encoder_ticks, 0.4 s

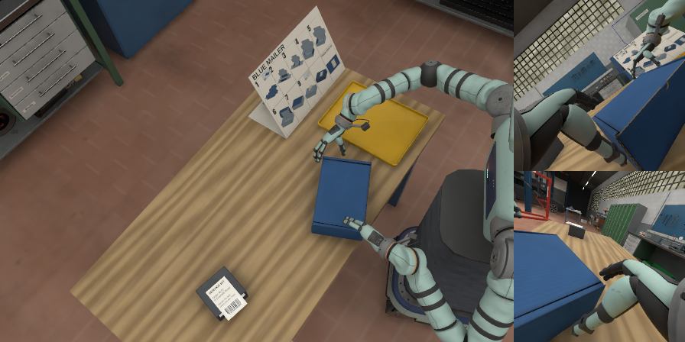R joints 54 53 -46 90 103 -47 17, 569 -119 77, -12 48 -87, 84 52 18, 81, tips 13 -10 103, 18 89 104, 3 90 105. L joints 8 42 -20 137 27 -51 52, 440 142 99, 46 -37 -80, -79 24 -57, 81, tips 13 11 103, 18 -89 104, 3 -90 105. Torso joints 217. Base. Camera 497 679 1423, 20 -45 -87, -96 -25 -10
2661,2648,1524,3072,3220,1514,2247,81,13,-10,103,18,89,104,3,90,105,2137,2529,1817,3611,2350,1465,2644,81,13,11,103,18,-89,104,3,-90,105,217,0,0,2048

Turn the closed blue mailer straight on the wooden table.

2628,2635,1520,3072,3196,1541,2226,81,13,-10,104,17,89,105,3,90,105,2150,2433,1760,3589,2260,1432,2630,81,13,10,103,18,-89,104,3,-90,105,217,0,0,2048
